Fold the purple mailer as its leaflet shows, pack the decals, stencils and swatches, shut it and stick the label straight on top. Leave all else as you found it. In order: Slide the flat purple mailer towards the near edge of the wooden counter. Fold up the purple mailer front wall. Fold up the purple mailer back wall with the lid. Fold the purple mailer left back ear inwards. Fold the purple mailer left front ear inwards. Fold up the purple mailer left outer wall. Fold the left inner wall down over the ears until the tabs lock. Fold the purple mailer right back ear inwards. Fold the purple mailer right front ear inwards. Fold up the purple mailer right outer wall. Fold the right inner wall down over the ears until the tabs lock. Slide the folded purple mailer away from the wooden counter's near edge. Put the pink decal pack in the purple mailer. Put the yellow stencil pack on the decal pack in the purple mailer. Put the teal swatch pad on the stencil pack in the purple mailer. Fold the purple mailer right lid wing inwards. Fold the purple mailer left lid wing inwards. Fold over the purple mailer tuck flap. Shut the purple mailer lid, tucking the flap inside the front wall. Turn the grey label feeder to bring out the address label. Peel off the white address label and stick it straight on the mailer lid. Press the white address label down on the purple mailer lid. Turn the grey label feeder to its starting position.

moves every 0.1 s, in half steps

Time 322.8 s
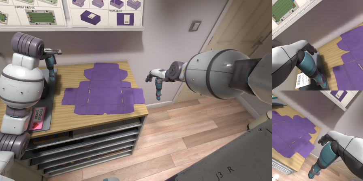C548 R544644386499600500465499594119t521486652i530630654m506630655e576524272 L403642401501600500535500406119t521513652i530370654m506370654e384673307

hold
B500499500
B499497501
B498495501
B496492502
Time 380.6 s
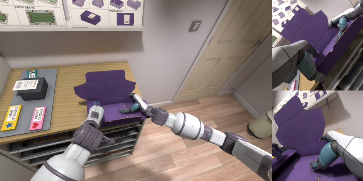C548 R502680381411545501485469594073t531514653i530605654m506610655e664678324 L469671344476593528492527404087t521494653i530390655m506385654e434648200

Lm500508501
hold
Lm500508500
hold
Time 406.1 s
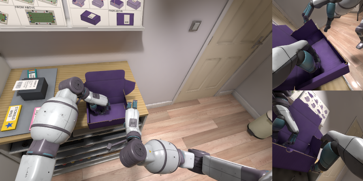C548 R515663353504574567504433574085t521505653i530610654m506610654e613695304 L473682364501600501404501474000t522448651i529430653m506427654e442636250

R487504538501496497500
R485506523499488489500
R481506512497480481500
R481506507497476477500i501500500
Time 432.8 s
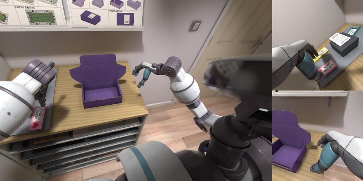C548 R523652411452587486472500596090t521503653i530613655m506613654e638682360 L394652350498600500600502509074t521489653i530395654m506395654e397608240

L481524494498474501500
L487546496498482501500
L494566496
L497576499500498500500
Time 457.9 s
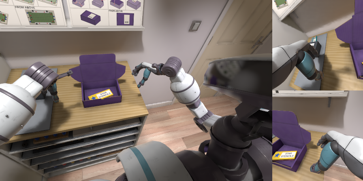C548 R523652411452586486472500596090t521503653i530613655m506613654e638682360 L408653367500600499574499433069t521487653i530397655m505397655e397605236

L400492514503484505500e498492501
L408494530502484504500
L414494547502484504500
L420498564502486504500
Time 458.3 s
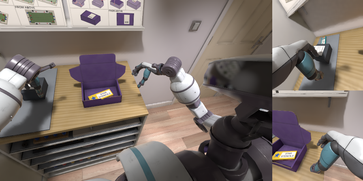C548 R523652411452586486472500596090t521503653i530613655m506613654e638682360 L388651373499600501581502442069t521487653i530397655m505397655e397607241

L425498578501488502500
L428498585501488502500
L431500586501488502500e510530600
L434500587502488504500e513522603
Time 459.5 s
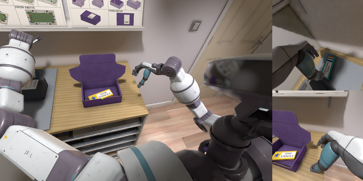C548 R523652411452587486472500596090t521503653i530613655m506613654e638682360 L350658420499600500596501471069t521487653i530397655m505397655e411620303

L500550513500466504500
L503542510501464502500
L504536507501462502500
L502530504499462503500
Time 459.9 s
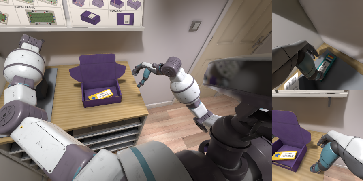C548 R523652411452587486472500596090t521503653i530613655m506613654e638682360 L349670423498600501600502501069t521487653i530397655m505397655e417622313

L502526504499462503500
L504518503498462501500
L504512503498462501500
L502508504498462501500
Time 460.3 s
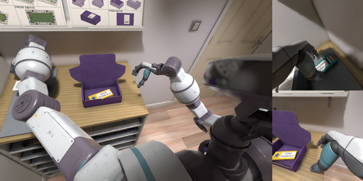C548 R523652411452587486472500596090t521503653i530613655m506613654e638682360 L349674423498600500596502529069t521487653i530397655m505397655e425620325

L503508501498464501500
L503504501499478503500
L503500501
hold
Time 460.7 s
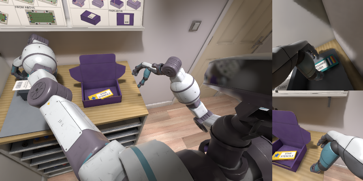C548 R523652411452586486472500596090t521503653i530613655m506613654e638682360 L350676423498600499589503545069t521487653i530397655m505397655e433615335

L500498500500500500500
hold
L501502502
L504510500500502500500
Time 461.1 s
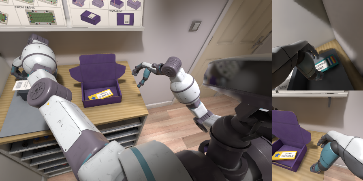C548 R523652411452586486472500596090t521503653i530613655m506613654e638682360 L350676423498600499589503545069t521487653i530397655m505397655e433615335

L505518497
L502522495
L499520498
L501518502
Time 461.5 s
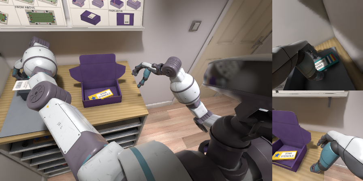C548 R523652411452586486472500596090t521503653i530613655m506613654e638682360 L350680422498600499590503544069t521487653i530397655m505397655e432618334

L501516502
L500516500
Lt501502500
hold
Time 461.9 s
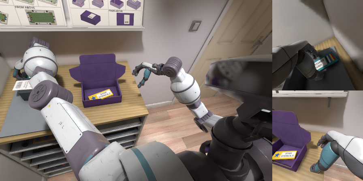C548 R524652411452586486472500596090t521503653i530613655m506613654e638682360 L350680423499600500590501544068t521485653i530397655m505397655e433618334

Lt501503501
L500512500t501499501i500502500m500502500
L500508500t501494501i500505500m500505500
L500504500t500491500i500508500m500509500
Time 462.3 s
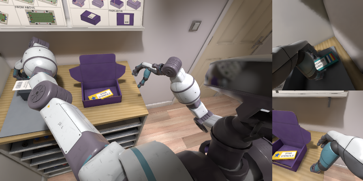C548 R523652411452586486472500596090t521503653i530613655m506613654e638682360 L351680423499600500590501544065t521484654i530400655m506399655e433618334

L498502501t500489500i500510500m500510500
Lt501489500i500511500m500511500
Lt501489500i500511500m500511500
Lt501499500i500501500m500500499
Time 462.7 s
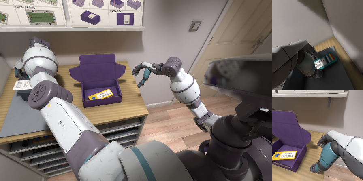C548 R523652411452586486472500596090t521503653i530613655m506613654e638682360 L351680423498600499590502544049t521479654i530411655m505411655e433618334

Lt501494499i499501499m500499499
L499504498t501488498i499504499m500500499
Lt501486497i500506498m500503499
L498502496t501488498
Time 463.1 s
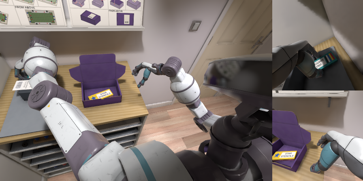C548 R523652411452586486472500596090t521503653i530613655m506613654e638682360 L351680423498600499590502544048t521478654i530410655m505410654e433618334

Lt501487498i500509498m501506499
hold
hold
hold
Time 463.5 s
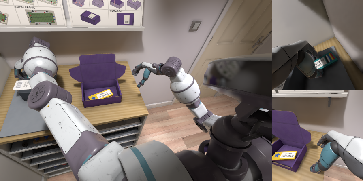C548 R523652411452586486472500596090t521503653i530613655m506613654e638682360 L350680422498600499590502544047t521478653i530411654m506411654e432618334

L500490500500504500500
L498478501500510500500
L498476501500520500500e463506458
L500482500500530500500
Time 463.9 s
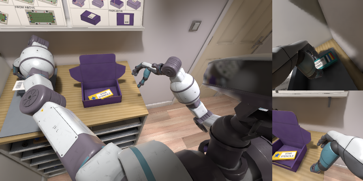C548 R523652411452586486472500596090t521503653i530613655m506613654e638682360 L350676423497600499594503534047t521478653i530411654m506411655e428619329

L502486499500534500500
L500484500502536499500
L502480499500536500500
L501474497500536500500
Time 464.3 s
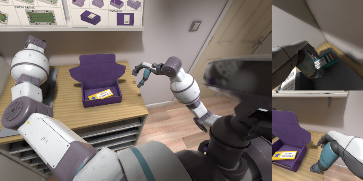C548 R523652411452586486472500596090t521503653i530613655m506613654e638682360 L350672423496600499600504508047t521478653i530411654m506411655e419622316

L502470499501534497500
L500470496501534497500t499487498
L501468497502536499500
L499470498502532499500
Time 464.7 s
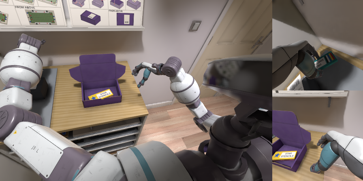C548 R523652411452586486472500596090t521503653i530613655m506613654e638682360 L351665422497600500598503482047t520478653i530411654m506410655e413622307

L499482498500520500500
L499494498
hold
hold
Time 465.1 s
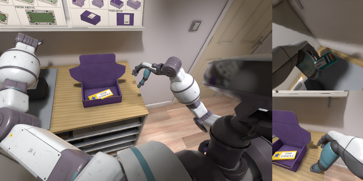C548 R523652411452586486472500596090t521503653i530613655m506613654e638682360 L351664422497600500597503476047t520478653i530411654m506410655e412622304

L505460488501514497500e481482471
L513424471501526497500e467472443
L525426447502526499500
L544460431500520500500
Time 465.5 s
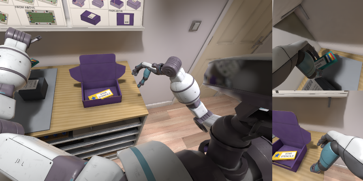C548 R523652411452586486472500596090t521503653i530613655m506613654e638681360 L355652414497600501592503461047t520478653i530411654m506410655e406618293

L554486419499516498500
L559496417499514498500
L563500415499512498500e474486394
L564500414498512496500e479478396
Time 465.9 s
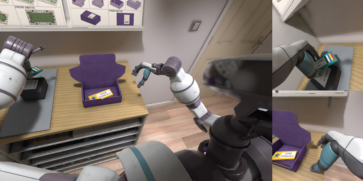C548 R523652411452586486472500596090t521503653i530613655m506613654e638682360 L368651396496600502588504452047t520478653i530411654m506410655e400618270

L567500415498512496500e484474401
L568502417498512496500
L570504420498512496500t502487498i500508499m499506498
L572500424498512496500
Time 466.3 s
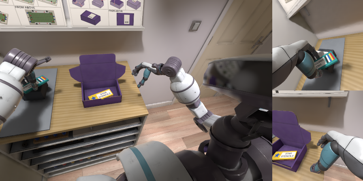C548 R523652411452586486472500596090t521503653i530613655m506613654e638682360 L380651380496600502583504445047t520478653i530411654m506410655e397611249

L577504430498512496500
L580504442499512498500
L587506459499512498500
L593508476498512496500
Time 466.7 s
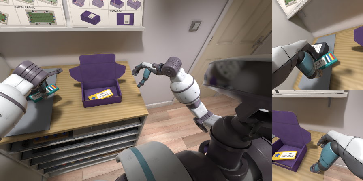C548 R523652411452586486472500596090t521503653i530613655m506613654e638682360 L400652367497600502577504437047t521478653i530411655m505411654e397605235

L599508493498512496500
L603508504498512496500e499516525
L604510515498512496500e500526545
L603510522496512497500
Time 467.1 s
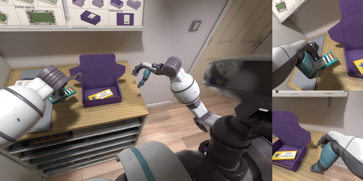C548 R523652411452586486472500596090t521503653i530613655m506613654e638682360 L423654368498600502571502430047t521478653i530411655m505411654e397608240

L598510531496512497500t500487499m501505499
L596510539496512496500
L593510547496512496500
L591508553496514496500e519550596
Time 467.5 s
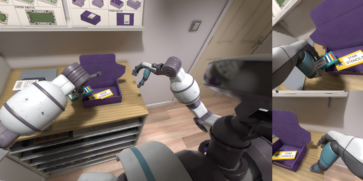C548 R523652411452587486472500596090t521503653i530613655m506613654e638682360 L443656377501600499565499424047t521478654i530411655m506411654e399620257

L590508555493514495500e522542601
L589508556493512495500e527538603
L589510556496512496500e533540597
L581512554496512496500e535532588
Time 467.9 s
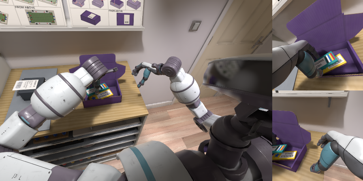C548 R523652411452587486472500596090t521503653i530613655m506613654e638682360 L463658389504600494557493418047t521478654i530411655m506411654e405629279

L550526546e528526560
L521538537499504498500e517522530
L503550519e509522504
L496552506e504520491
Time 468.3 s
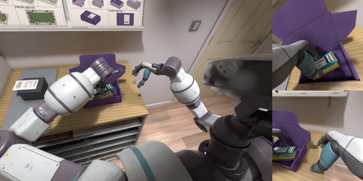C548 R523652411452586486472500596090t521503653i530613655m506613654e638682360 L468666395505600492554491417047t521478654i530411655m506411654e409634288

L498546501e503516487
L500538500
L500532500
L499524498
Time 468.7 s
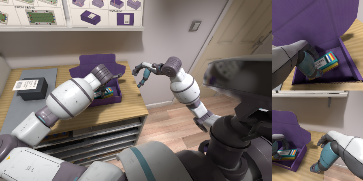C548 R523652411452586486472500596090t521503653i530613655m506613654e638682360 L468674396505600492554491417047t521478654i530411655m506411654e410637286

L499514498
hold
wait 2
Lt500489498i500505499m500504499
Lt500496500i500502500m500501500
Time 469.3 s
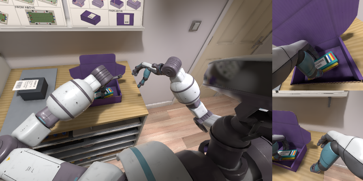C548 R523652411452586486472500596090t521503653i530613655m506613654e638682360 L467675396505600493555492417048t521479654i530411654m506411654e410638285

Lt500501500i500499500m500499500
hold
Li500499500m500499500
Lt500501500i500499500m500499500
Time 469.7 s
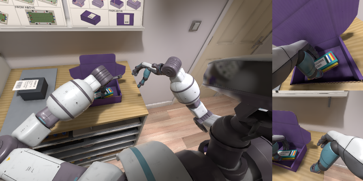C548 R523652411452586486472500596090t521503653i530613655m506613654e638682360 L467675395505600493555491417051t521481654i530410655m506410654e410638285

Lt500503500i500497500m500497500
Lt500505500i500493500m500493500
Lt500502500
Lt501499499
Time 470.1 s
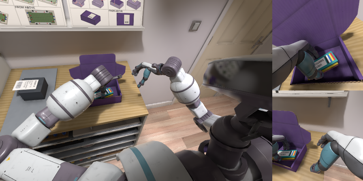C548 R523652411452586486472500596090t521503653i530613655m506613654e638682360 L467675395505600493555491417061t521484654i530404655m506403654e410638285

hold
hold
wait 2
L500472500t500503500i499496500m500497500
L500444500t500506500i499493500m500493500
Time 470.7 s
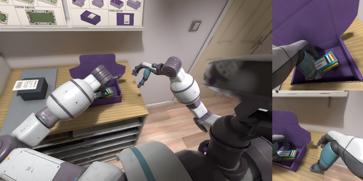C548 R523652411452586486472500596090t521503653i530613655m506613654e638682360 L467673395505600493555491417061t521483653i530402655m506402654e410637285

L500434500t500509500i500490500m500490500
L502438499t500511500i500490500m500489500e495474516
L500450496500502500500t500511500i500490500m500489500
L497464490500506500500t500511500i500490500m500490500
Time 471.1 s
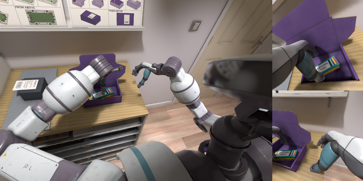C548 R523652411452586486472500596090t521503653i530613655m506613654e638682360 L467660395505600493554492416087t521495653i530389655m506388655e409632288

L496482484499510498500t500511500i500489500m500490500
L495492480499514498500t500510500i500491500m500490500
L494498479499514498500t500510499i500494500m500489500
L496500479499514498500t500510498i500490498m500489499
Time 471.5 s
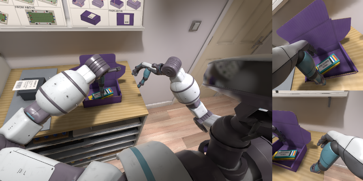C548 R523652411452586486472500596090t521503653i530613655m506613654e638682360 L466658391505600492546491412114t521509653i530376655m506375655e406630283

L496500479501514497500t500511496i500489496m500489497
L495498480501516497500t500512495i500488494m500489495
L494498479499516498500t500513493i500490493m500489493
L494498479499518498500t499508495i500495496
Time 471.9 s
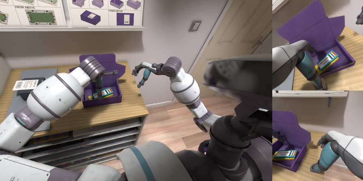C548 R523652411452586486472500596090t521503653i530613655m506613654e638682360 L466657386505600492535491407119t521524647i530363651m505360649e404628276

L483502475500528496500t500503497i500494495
R496500504498500501500 L474506475501540493500
R476502528497500513500 L474526479500538496500
R454504552494500523500 L479550490500528496500
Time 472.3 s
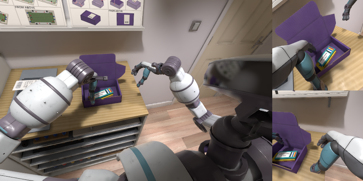C548 R522652412450586486472500596090t521503653i530613655m506613654e637682360 L462658382505599491513490401119t521527644i530358646m506356646e400624264

R443510547491500527500 L489572501500514496500e500506473
R435512526494500523500 L493582508
R432518498496500520500 L496580506500500500500
R435518481496502515500 L498572501
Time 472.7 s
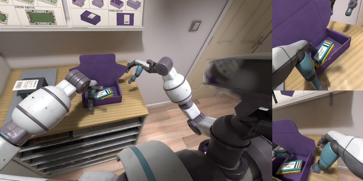C548 R509653420437575481471500596090t521503653i530613655m506613654e627687356 L460674382506599489503489401119t521527644i530357646m506356646e401627260

R458512483498502510500 L498554501
R486504489 L500538500
R509500482 L502530499
R517502467
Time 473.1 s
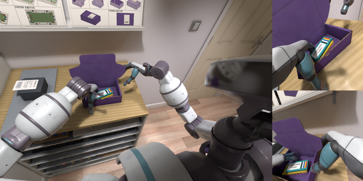C548 R502655416432571480472500596090t521503653i530613655m506613654e624690352 L460682382505600493504493400119t521527644i530357646m506357645e402630258

R511504459 Lm500499502
R501502457500502500500
R487500457500506500500 Lm501498503
R475500459500510500500i500495501
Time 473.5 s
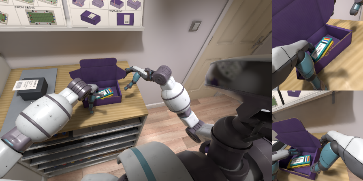C548 R504655407432571482474500597092t521503653i529618654m506613654e625693347 L460683383504600495504495400119t521527644i530357646m505359645e402630258

R462500461500512500500i501493501 Lm501496502
R455500464499514498500i501492501e458510487 Lm502496502
R452500471499516498500i502492501e466500504 L497522499m502495502
R450500480500516500500i502492501e474492520 Lm502495501
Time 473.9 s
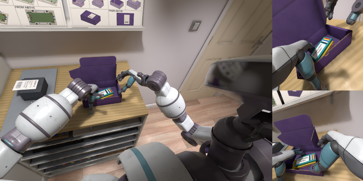C548 R497655399430571489485500599091t521503653i528615654m506613654e617695344 L460682383504600496504495400119t521527644i530357646m505358647e402630258

R446502491500516500500e473484531
R445502503500516500500e471478537
R451502513500516500500i501500500e473474540
R458504519500516500500e479472542
